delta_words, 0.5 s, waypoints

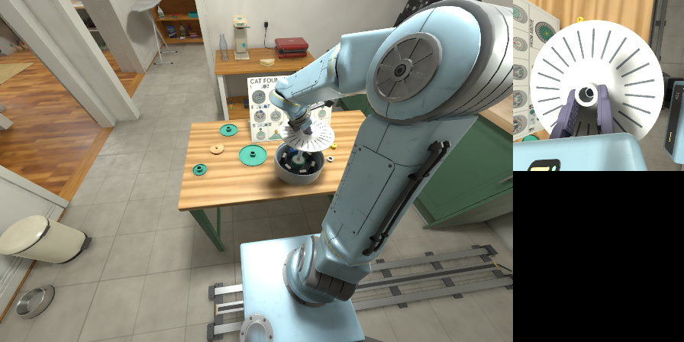R 189 406 491, 53 82 22, 38 0 -93, 27. Base. Camera 1490, 0 80 60, 100 0 0

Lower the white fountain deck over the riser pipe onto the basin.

R down 89 tipaway 0 close 9
